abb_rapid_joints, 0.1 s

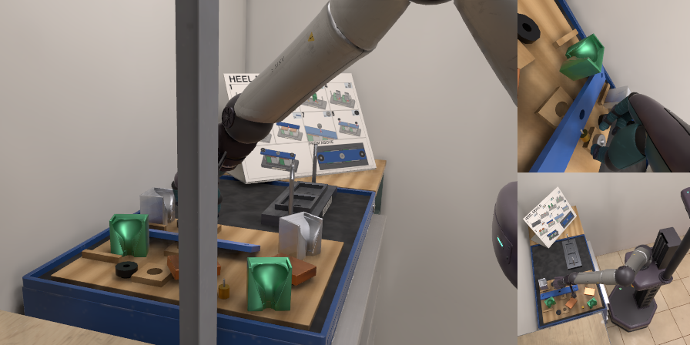R joints -45 58 -54 98 -117 -12 134, 628 -12 56, -1 -43 -90, 100 0 -1, 12, tips 15 27 125, 15 66 126, 6 43 75, -9 40 66, -21 39 60. Torso joints 810. Base. Camera 253 762 357, 32 -91 -25, -94 -34 3
MoveAbsJ [-45.4,58.3,-54.1,98.2,-116.8,-11.9,134.3], vmax, fine, tool0;
g_MoveTo 12.5;
Set_thumb [15.1,27.0,124.6];
Set_index [15.3,65.7,125.7];
Set_middle [6.5,43.3,74.6];
Set_ring [-9.4,40.1,65.6];
Set_little [-21.3,38.6,59.6];
Set_torso [810.4];
Set_base [0.0,0.0,0.0];

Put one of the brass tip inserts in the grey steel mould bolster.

MoveAbsJ [-31.3,48.0,-38.1,99.3,-111.8,-8.0,120.8], vmax, fine, tool0;
g_MoveTo 13.2;
Set_thumb [15.1,26.4,124.8];
Set_index [15.1,66.5,125.7];
Set_middle [5.7,43.6,74.3];
Set_ring [-9.5,40.1,65.8];
Set_little [-21.1,38.6,59.6];
Set_base [0.0,0.1,0.0];
